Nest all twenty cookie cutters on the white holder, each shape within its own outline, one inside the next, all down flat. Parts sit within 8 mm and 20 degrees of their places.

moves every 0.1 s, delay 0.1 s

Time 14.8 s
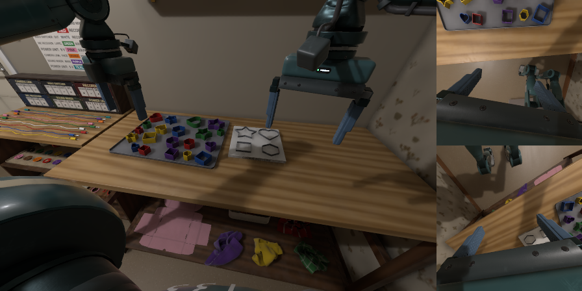C537 R540542317500600500412501548110e587498260 L441545349500600501588501452110e390510296 E528537

hold
B500501503
B502503512
B504506524
B505510537
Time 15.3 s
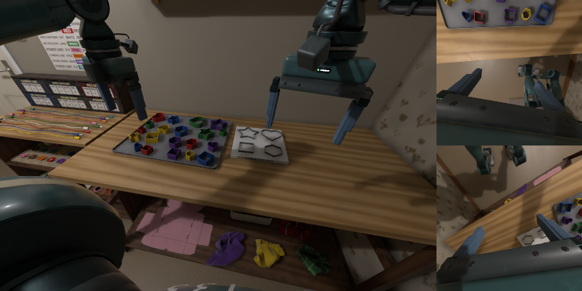C536 R540542317500600500412500548110e588498259 L440545349500600501588501452110e391510297 E528537

B506513547
B507515556
B508517564
B509519570
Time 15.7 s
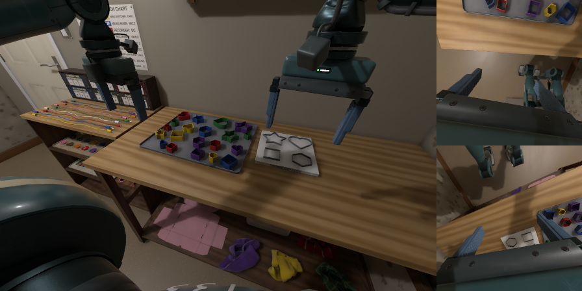C537 R540542317500600500412500548110e587498260 L440545349500600501588501452110e390510296 E528537

B510520574
B510521576
B510521576
B509520574
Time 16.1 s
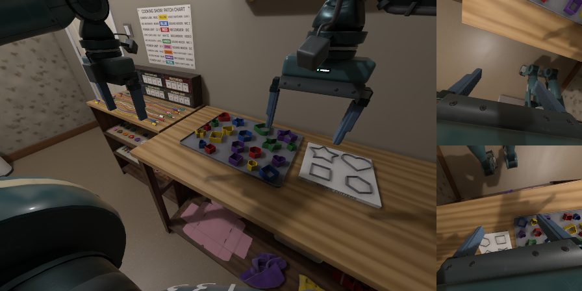C537 R540542317500600500412501548110e587498260 L441545349500600501588500452110e390510296 E528537

B508519571
B508517565
B508515557
B506512547
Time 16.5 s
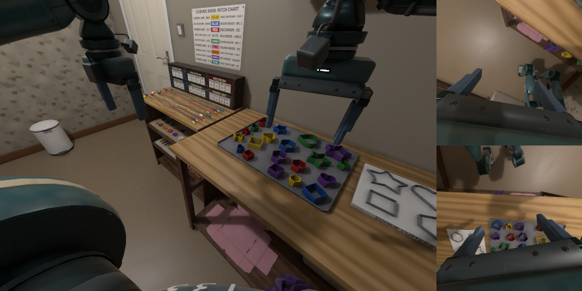C537 R540542317501600499412501548110e588498258 L441545349500600501588500452110e392510297 E528537

B505510537
B504507526
B502504514
B501501506
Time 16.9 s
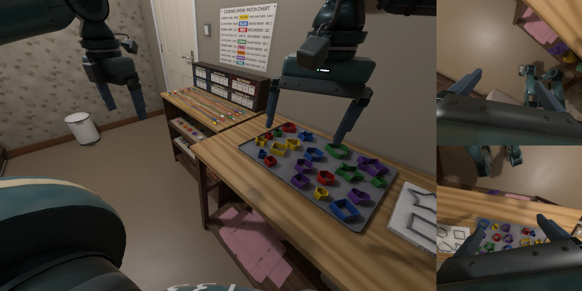C537 R540543317501600499412501548110e587498260 L441545349500600501588500452110e390510296 E528537

B503501510
B506502522
B510504536
B513505547
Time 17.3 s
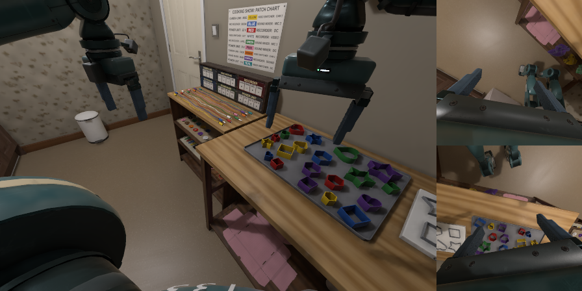C536 R540542317500600500412500548110e587498260 L441545349500600501588501452110e390510296 E528537

B515507556
B517508563
B519508569
B520509574
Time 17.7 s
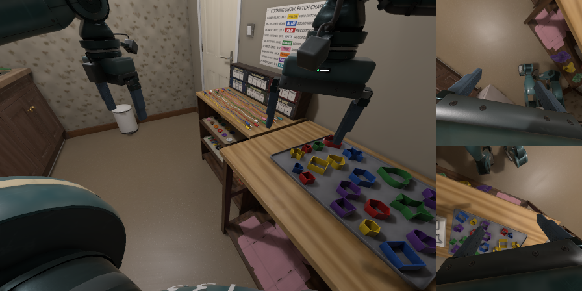C537 R540542317500600500412501548110e587498260 L441545349500600501588500452110e390510296 E528537

B520509576
B520509576
B519509575
B519509571
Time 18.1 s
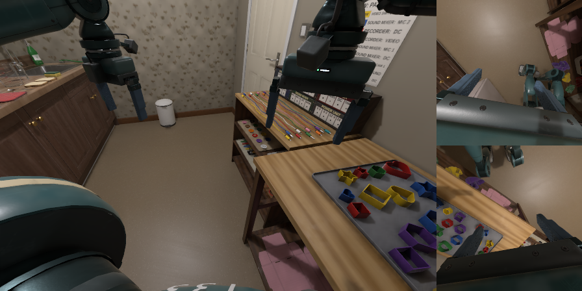C537 R540542317500600499412501548110e588498257 L441545349500600501588500452110e392510298 E528537

B517508565
B515507558
B513505549
B511504538
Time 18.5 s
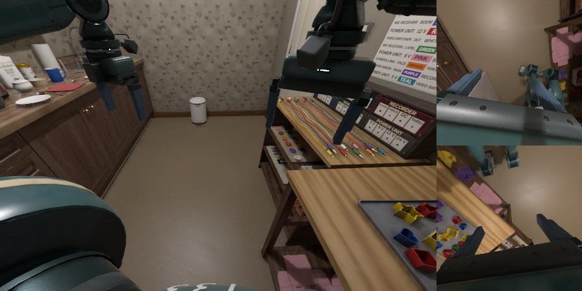C537 R540542317501600499412501548110e587498260 L441545349500600501588500452110e390510296 E528537

B507503527
B504502515
hold
hold
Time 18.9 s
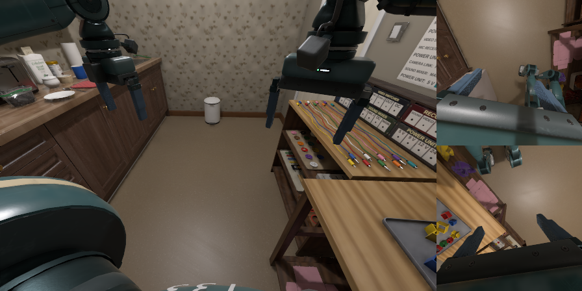C537 R540542317501600500412501548110e587498260 L441545349500600501588500452110e390510296 E528537

hold
hold
hold
E494500
E474498
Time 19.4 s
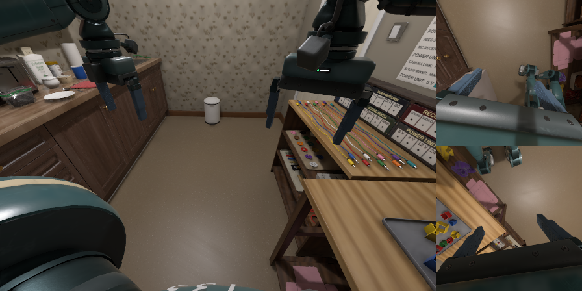C536 R538542318500600500411501546110e587498262 L439545348500600501588501453110e389510295 E528537

E443497
E409495
E381493
E364492
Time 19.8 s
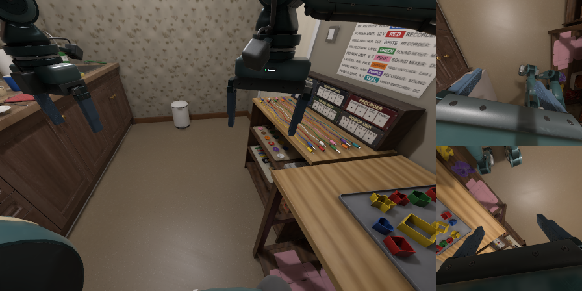C535 R501543326501600500400501509110e568498293 L398545315499600501600501491110e372510247 E505535

E360491
E369492
E391494
E424496
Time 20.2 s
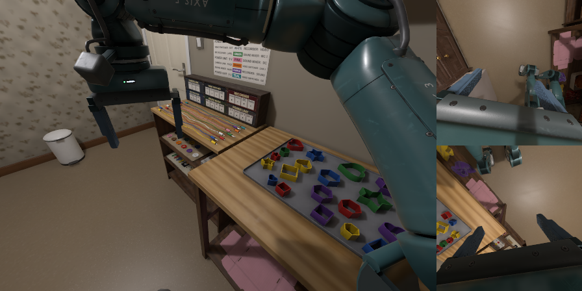C533 R455544315501600500408501460110e529499317 L369546256499600500592501540110e380511184 E476533

hold
hold
hold
hold
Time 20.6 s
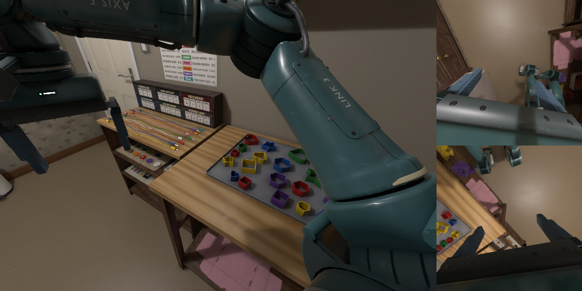C533 R443544308501600500415501447110e516499321 L367546237499600500585501553110e387511167 E468533

hold
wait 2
R509499505499506500500
R520499511498513499500
R531499518497519499500
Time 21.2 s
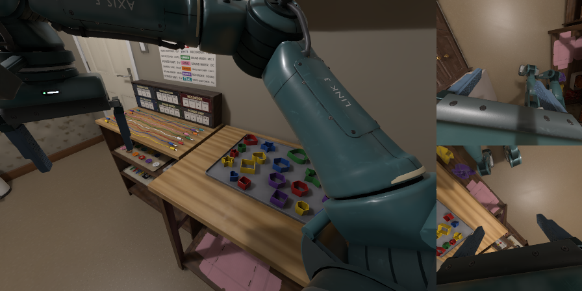C533 R449543311501600498409500459110e520499323 L367546237499600500585501553110e387511167 E468533

R538499523497523499500
R543501526496526499500e545500512
R546502527496526499500e548502510
R546504528496525499500e549507509
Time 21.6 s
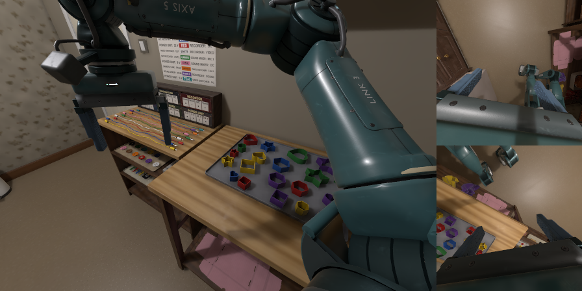C533 R468544322500600493400500496110e539500328 L367546237499600500585500553110e387511167 E468533

R546505528496525499500e548509506
R545507527496526500500e549512503
R545508527496526501500e548514501
R545508528496525501500e547516498
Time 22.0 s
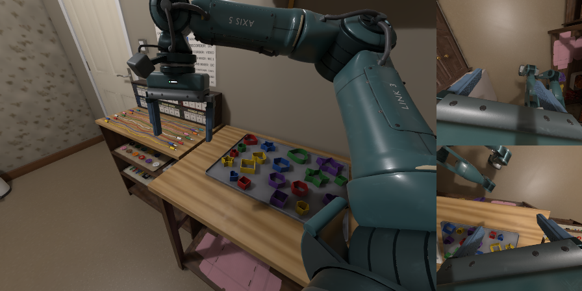C533 R488547334495599487406500535110e561505329 L367546237499600500585500553110e387511167 E468533

R545509528496525501500e544517495
R544510528496526501500
R544510528497526502500
R544511528497525502500
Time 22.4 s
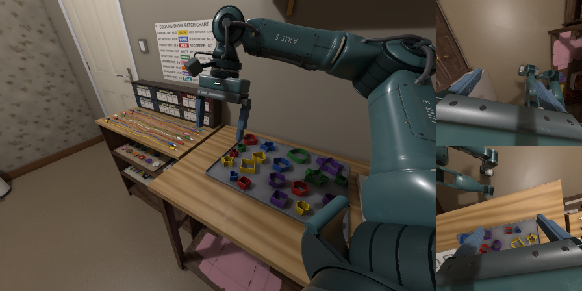C533 R505551345487598485424500565110e580514326 L367546237499600500585500553110e387511167 E468533

R544512528497525502500
R543513529498525502500e532521486
R543514529498526503500e529521485
R543514529499526503500e526522485
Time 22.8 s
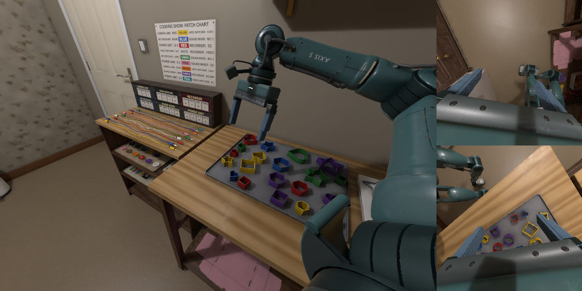C533 R524556357478597488454500589110e595524321 L367546237499600500585501553110e387511167 E468533

R543516529499525503500
R543516529499525503500
R543517528499526503500
R542518528500526504500
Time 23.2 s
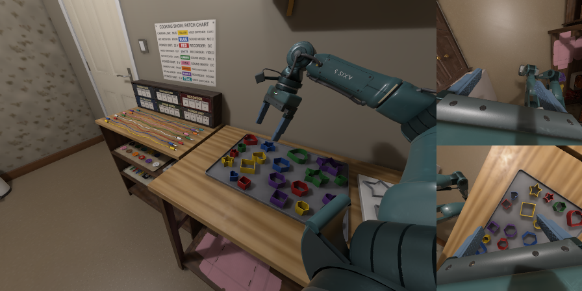C533 R545564371469595498497501600110e603534314 L367546237499600500585500553110e387511167 E468533

R541520528500525504500
R538519526501525503500
R532518523501525503500
R524514518501521503500
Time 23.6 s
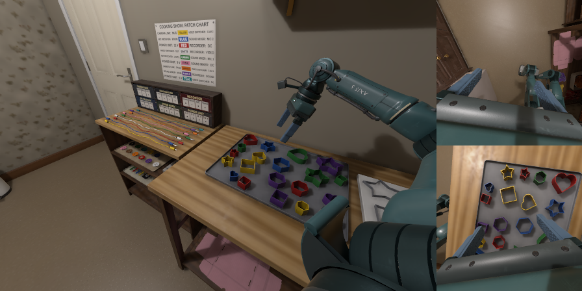C533 R560572381466593510530501595110e608541309 L367546237499600500585501553110e387511167 E468533

R517510512501514502500
R509506506501507500500
R503502502
hold
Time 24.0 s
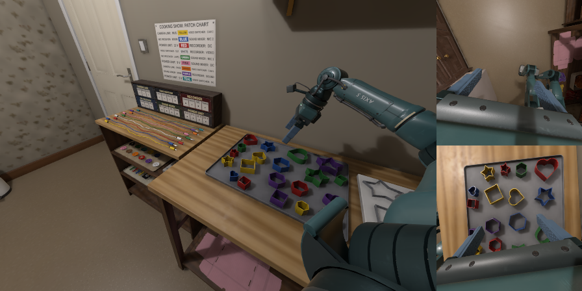C533 R564575384466593516543500590110e609542307 L367546237499600500585501553110e387511167 E468533

R500500500500500500500
R498500501500501500460
R491499505500502500460
R481499510500504500460
R470503516500507500460
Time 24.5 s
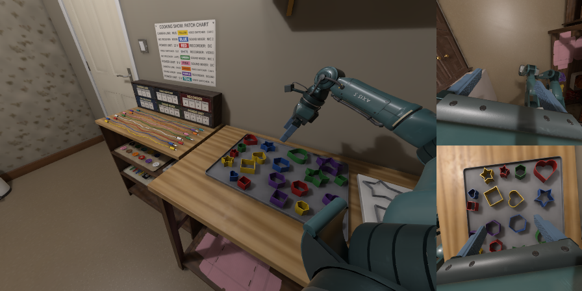C533 R559575387467593517547500588086e608540310 L367546237499600500585501553110e387511167 E468533

R463508520500509500462e483482518
R459515522500509500500e478480522
R458519523500509500500e475482522
R459525522500509500500e472490524
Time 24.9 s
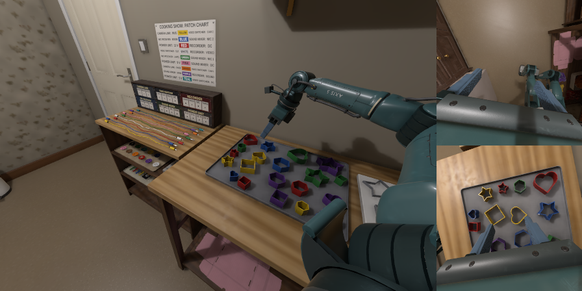C533 R543581396469593521557501582054e598532320 L367546237499600500585501553110e387511167 E468533

R460528521501509500500e471496523
R462532521501509500500
R465533520501510501500
R470532517501510501500
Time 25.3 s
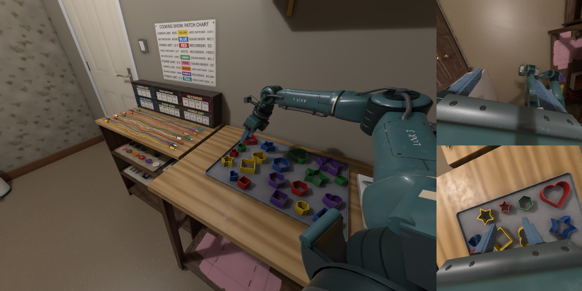C533 R527594404472593525568501573052e584532330 L367546237499600500585501553110e387511167 E468533

R475530514501509500500
R482524510500507500500
R489518507500505500500
R495509504
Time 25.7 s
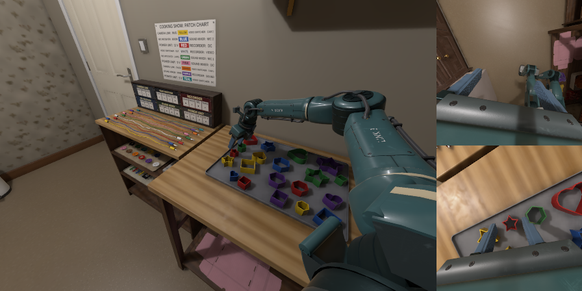C533 R518606409475593528576501565052e575534335 L367546237499600500585501553110e387511167 E468533

hold
R500500500
hold
R500501500
R500506500500501500500
R500513501500502500500
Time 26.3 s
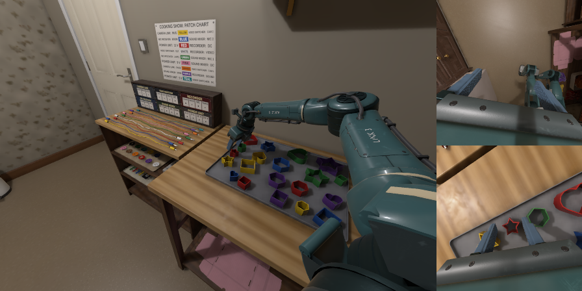C533 R518607409476593528576500565052e574535335 L367546237499600500585501553110e387511167 E468533

R500518501
R500518500
R500512500
R500506500
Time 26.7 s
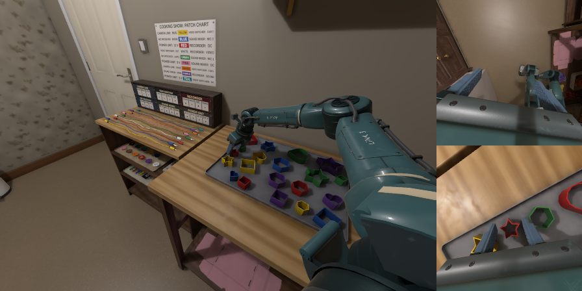C533 R518614409476593528577500564052e572538336 L367546237499600500585501553110e387511167 E468533

R500502500
hold
R500501500500500500481
hold
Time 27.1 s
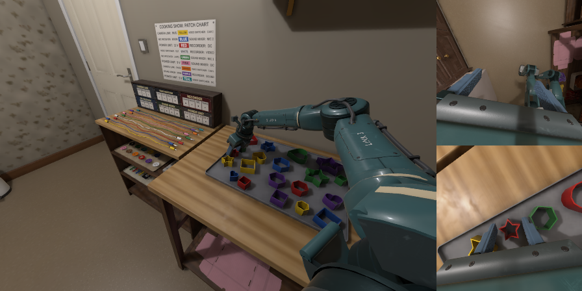C533 R518614409476593528577500564049e572538336 L367546237499600500585501553110e387511167 E468533

R500500500
hold
hold
hold
R500490500
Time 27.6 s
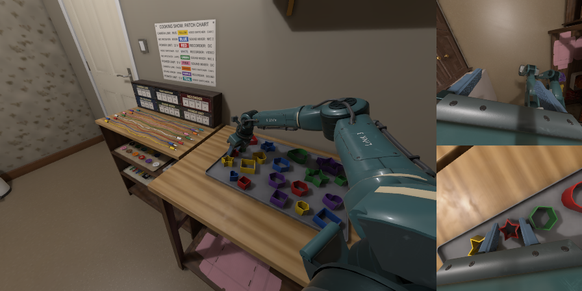C533 R518614409476593528577500564041e572538336 L367546237499600500585501553110e387511167 E468533

R501479499500500500490
R508469496
R517465492
R530470487e533490482
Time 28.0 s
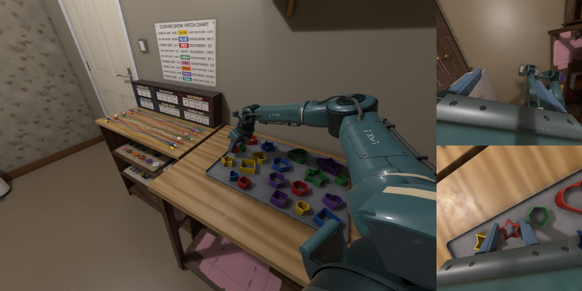C533 R522602408476593529577500564041e578533333 L367546237499600500585501553110e387511167 E468533

R540479482e539497478
R546487479e543508473
R547489480
R548491480
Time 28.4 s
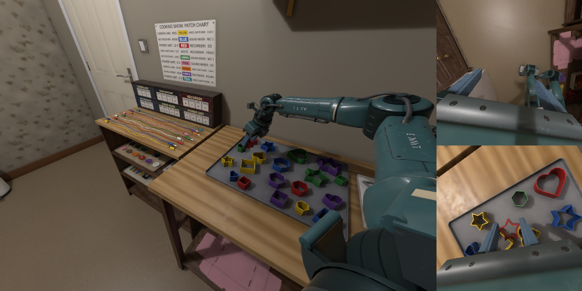C533 R540595399476593529577500564041e596535322 L367546237499600500585501553110e387511167 E468533

R548493479
R548496479
R548496479
R548497479
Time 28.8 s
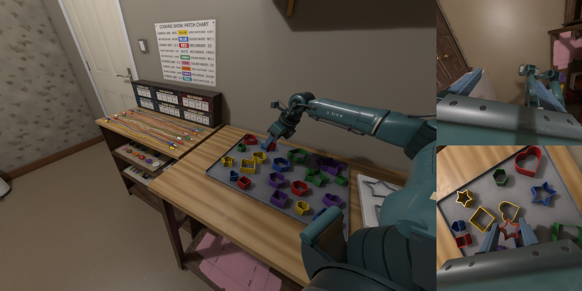C533 R559592391476593529577500564041e609543308 L367546237499600500585501553110e387511167 E468533

R548498479
R548498479499500500500
R548498479e512520470
R548500479e509520473
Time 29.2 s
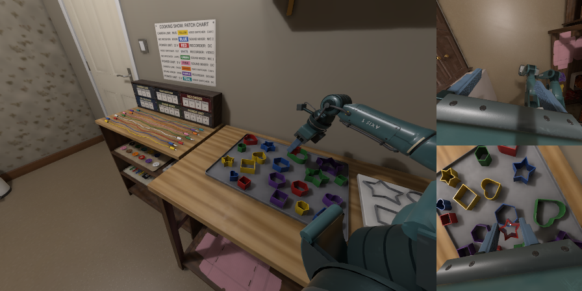C533 R580591382476593529577500564041e616552294 L367546237499600500585501553110e387511167 E468533

R548501479500500500500
R548501479
R548501479
R548502480e503509481
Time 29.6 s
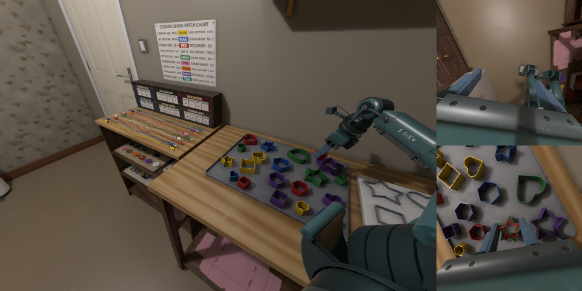C533 R601591373476593529577500564041e619558283 L367546237499600500585501553110e387511167 E468533

R548502480e502508484
R548503480e501507486
R549504479e501504489
R548505479e501502491
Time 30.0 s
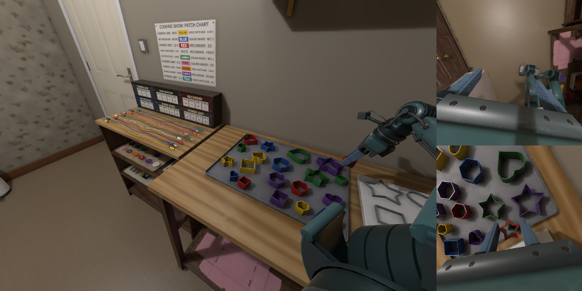C533 R625592362476593529577500564041e620561277 L367546237499600500585501553110e387511167 E468533

R547505480
R543506481
R537506484
R529506488
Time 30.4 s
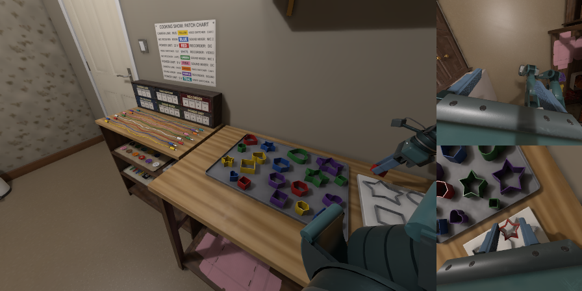C533 R642594354475593529577501564041e620560275 L367546237499600500585501553110e387511167 E468533

R520504492
R510502496
R503501499
hold
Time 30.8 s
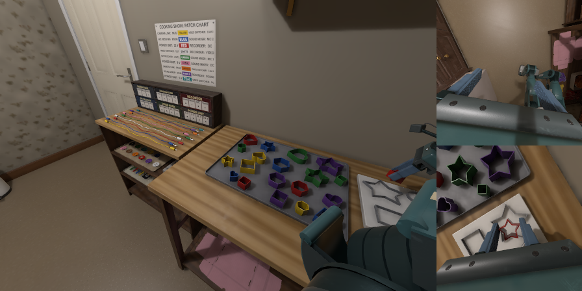C533 R649595351476593529577501564041e620559275 L367546237499600500585501553110e387511167 E468533

hold
R496509500e498508496
R493517499501500499500
R495516499
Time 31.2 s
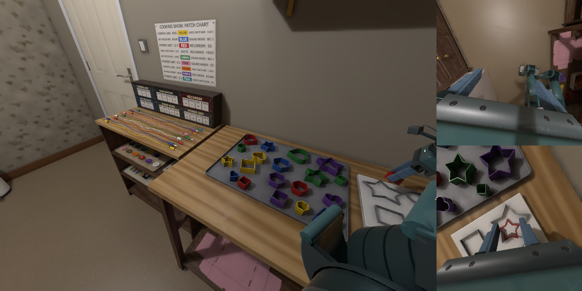C533 R648600351477593529577499564041e620561273 L367546237499600500585501553110e387511167 E468533

R498511500
R500510500
R501512500
R501515500
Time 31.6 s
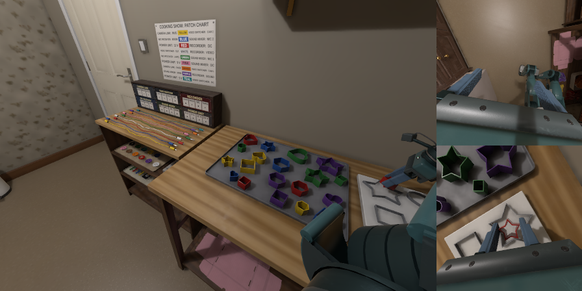C533 R648604351477593529577499564041e620563273 L367546237499600500585501553110e387511167 E468533

R500518500
R500514500
R500508500
hold
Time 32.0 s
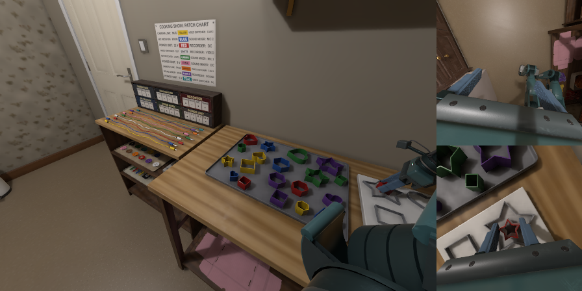C533 R648610351477593529577499564041e619564272 L367546237499600500585501553110e387511167 E468533

hold
R500500500
hold
R500500500500500500510
R500500500500500500509
hold
